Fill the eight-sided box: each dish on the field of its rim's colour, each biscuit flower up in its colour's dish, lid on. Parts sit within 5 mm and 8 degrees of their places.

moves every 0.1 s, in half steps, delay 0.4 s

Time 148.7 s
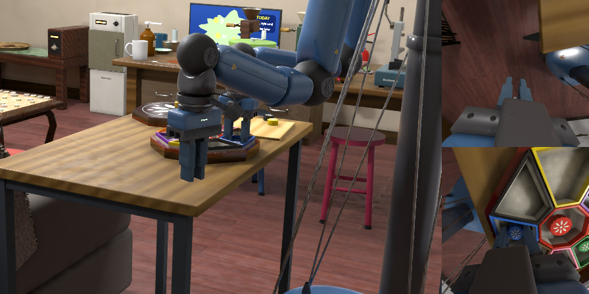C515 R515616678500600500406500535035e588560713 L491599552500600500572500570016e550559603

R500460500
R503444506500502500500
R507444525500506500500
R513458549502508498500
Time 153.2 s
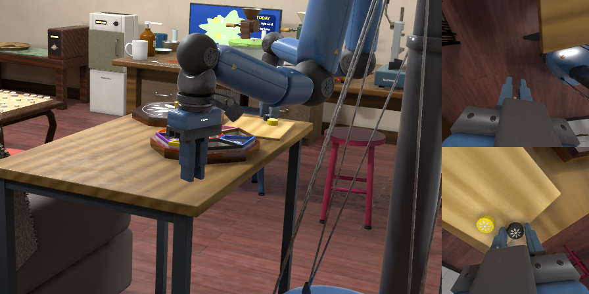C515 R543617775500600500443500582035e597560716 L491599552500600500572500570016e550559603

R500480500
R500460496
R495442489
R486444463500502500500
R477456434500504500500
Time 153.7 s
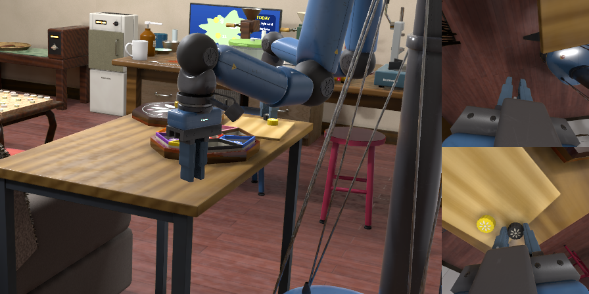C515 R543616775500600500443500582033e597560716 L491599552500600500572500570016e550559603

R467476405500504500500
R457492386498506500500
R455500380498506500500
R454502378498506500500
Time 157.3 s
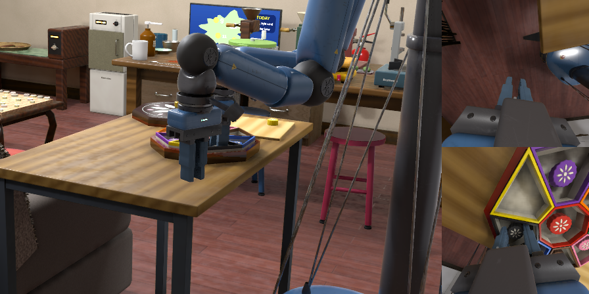C515 R504616666500600500459500591033e574557705 L491599552500600500572500570016e550559603

R500498500
R500496500
R500496500
R500490500
R500480500
R500460502
R505444508500502500500
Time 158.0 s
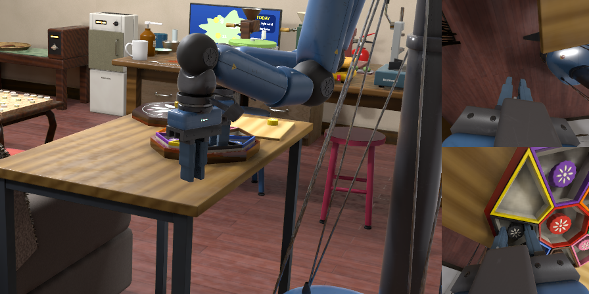C515 R504615666500600500459500591039e574557705 L491599552500600500572500570016e550559603

R513446525500506500500
R521458546500512500500
R532476573500518500500
R542492594500520500500
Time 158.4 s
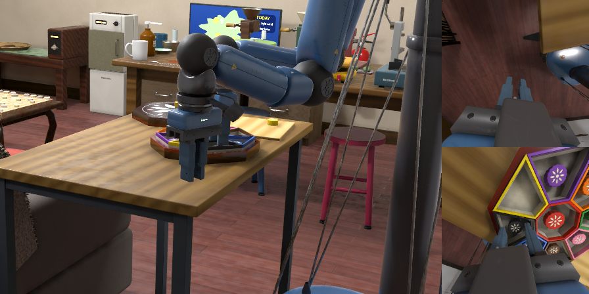C515 R504607667500600500459500591039e574557705 L491599552500600500572500570016e550559603

R548500605500522500500
R548500607500524500500
R550500609502526500500
R550502609502524498500
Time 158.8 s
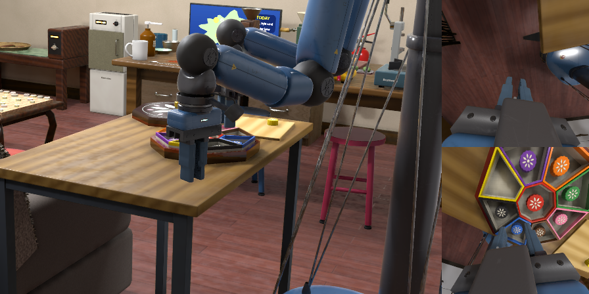C515 R511601682500600500470500595039e583559712 L491599552500600500572500570016e550559603

R548502607502524498500
R548502607502524500500
R548500609502524500500
R548500609502524500500
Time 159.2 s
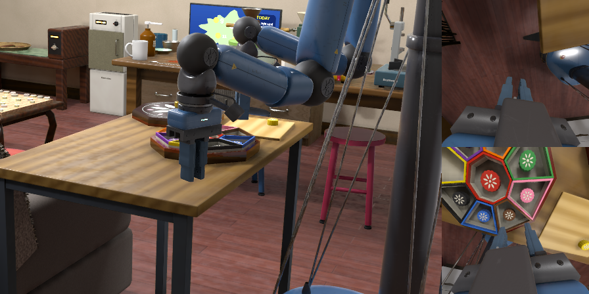C515 R522601706500600499488501599039e599560717 L491599552500600500572500570016e550559603

R548502609502526500500
R548502609502526500500
R548500607502524500500
R545502600502522500500
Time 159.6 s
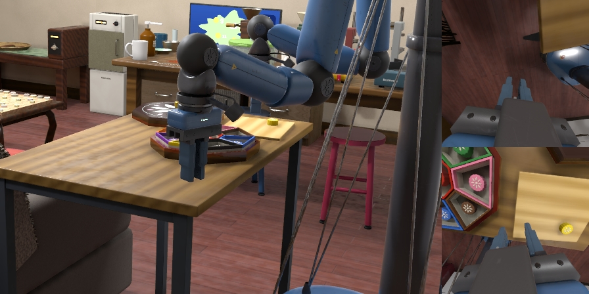C515 R532601729500600499507501600039e609560715 L491599552500600500572500570016e550559603

R535504579502516498500
R524510556502512498500
R513528531
R505542511502502500500
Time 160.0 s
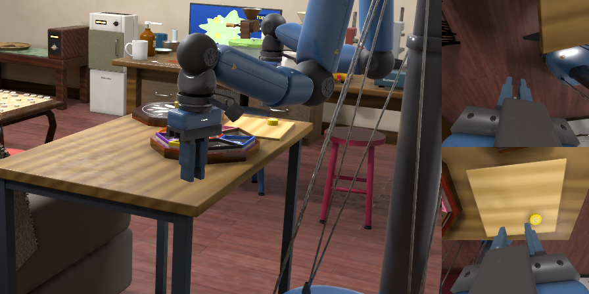C515 R542601752499600499525501597039e608559709 L491599552500600500572500570016e550559603

R500536502
R500524500
R500512500
hold
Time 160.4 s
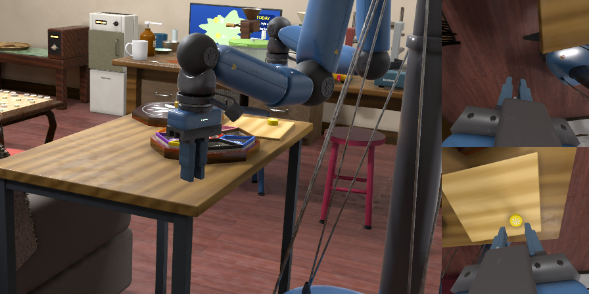C515 R546607760500600499530501595039e606560709 L491599552500600500572500570016e550559603

hold
R500508500
R500518500
R500526500
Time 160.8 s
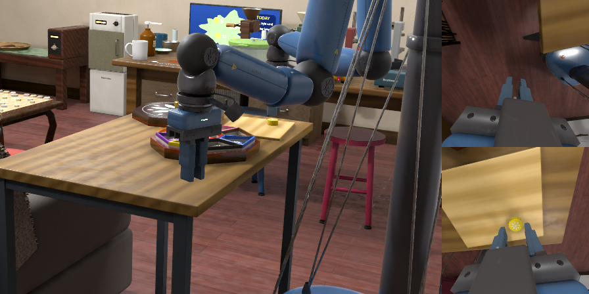C515 R546610760500600500530500595039e606560709 L491599552500600500572500570016e550559603

R500528500
R500524500
R500516500
hold
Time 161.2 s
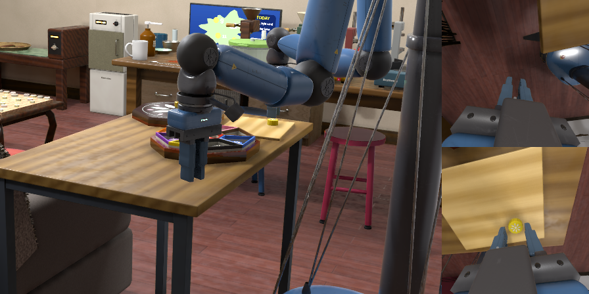C515 R546614760500600500530500595039e607560708 L491599552500600500572500570016e550559603

hold
hold
hold
R500500500500500500493
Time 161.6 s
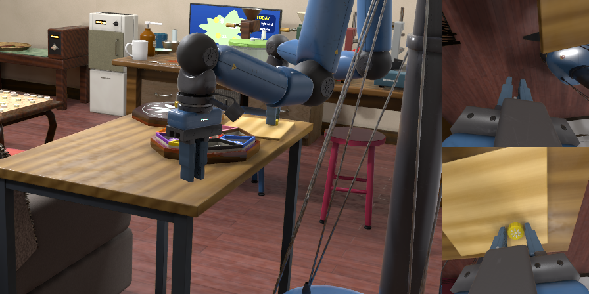C515 R546617760500600500530500595039e607559708 L491599552500600500572500570016e550559603

hold
hold
hold
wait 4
R500498500
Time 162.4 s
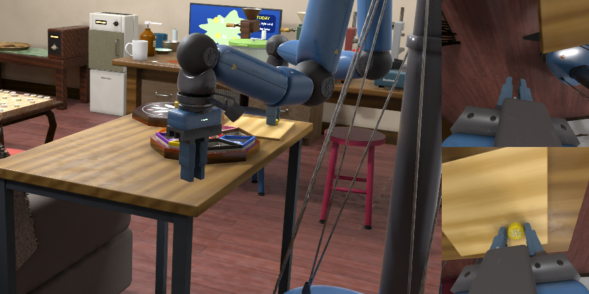C515 R546617760500600500530500595034e607559708 L491599552500600500572500570016e550559603

R500490500
R500480500
R497460494
R490442483
R475444458
R459458434500502500500
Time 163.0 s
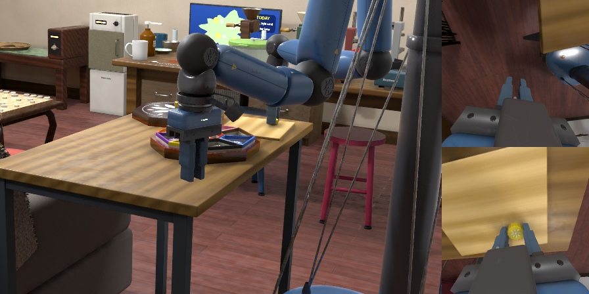C515 R546616760500600500530500595033e607559708 L491599552500600500572500570016e550559603

R446478413
R437492402
R435498399498502500500
R434500397
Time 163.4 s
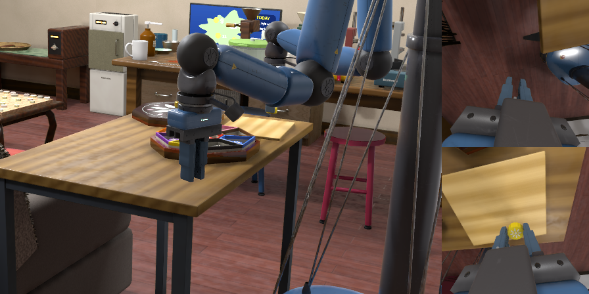C515 R542605753500600500530500595033e608560710 L491599552500600500572500570016e550559603

R434502397498502500500
R434502395
R434500395498502500500
R434500397
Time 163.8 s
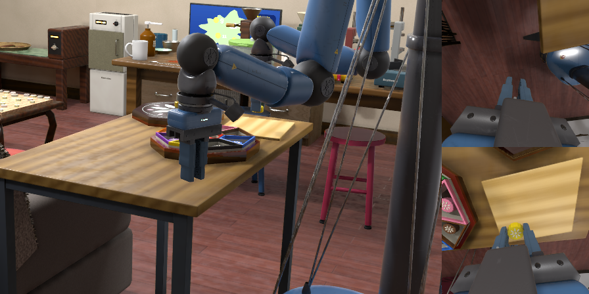C515 R527603729500600501532499595033e604560716 L491599552500600500572500570016e550559603

R434500397498502502500
R434500395
R434500395498502500500
R432500397
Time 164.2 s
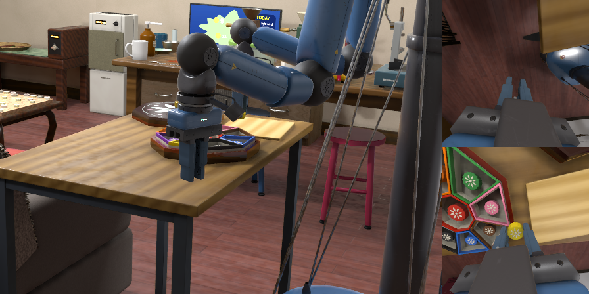C515 R514603709501600501533499594033e590560716 L491599552500600500572500570016e550559603

R435500399498502500500
R439498404
R454498425500502502500
R466500449
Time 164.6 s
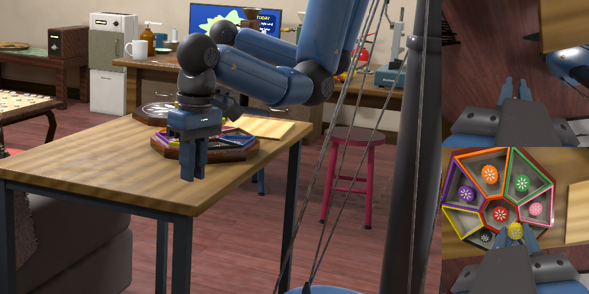C515 R499603684500600500534499594033e573557709 L491599552500600500572500570016e550559603

R483508474
R493514491498500500500
R498514498
R500512500
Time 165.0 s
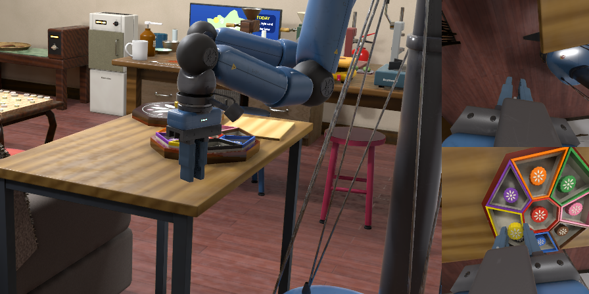C515 R489603668500600501535499593033e560551700 L491599552500600500572500570016e550559603

hold
R500502500
hold
hold
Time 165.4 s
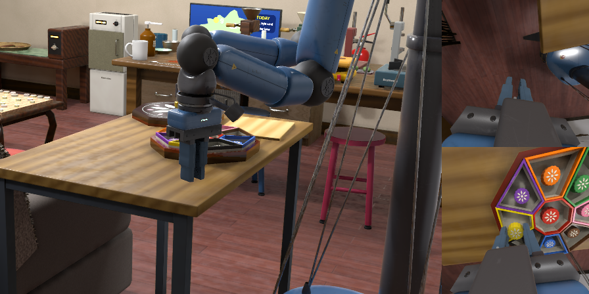C515 R487606666500600500536500593033e560551700 L491599552500600500572500570016e550559603

R500506500
R500516500
R500526500
R500532500
R500532502
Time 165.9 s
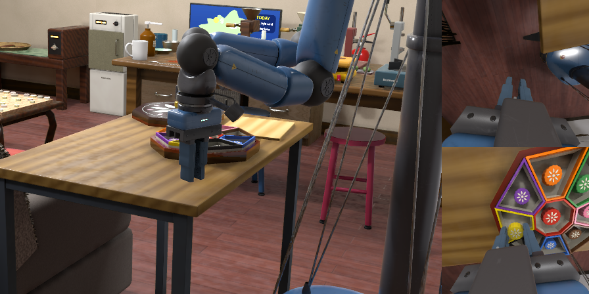C515 R487607666500600500536500593033e560551700 L491599552500600500572500570016e550559603

R500526502
R500516500
R500506500
R500502500
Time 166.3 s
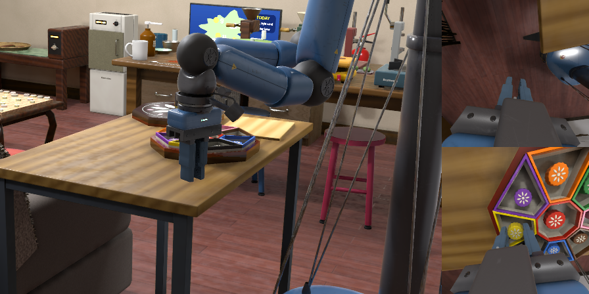C515 R487613666500600500536500593033e560551700 L491599552500600500572500570016e550559603

hold
hold
R500498500500500500506
hold
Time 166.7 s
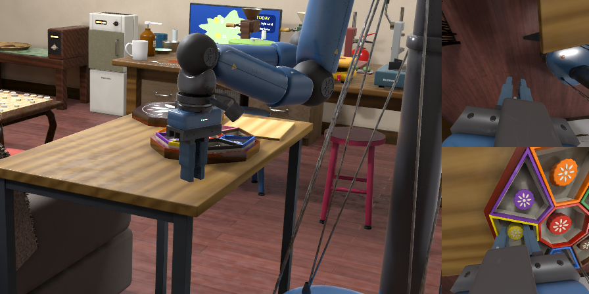C515 R487616666500600500536500593033e559551700 L491599552500600500572500570016e550559603

R500496500
R500494500
R502490500
R502482500
R500460502
R499442508
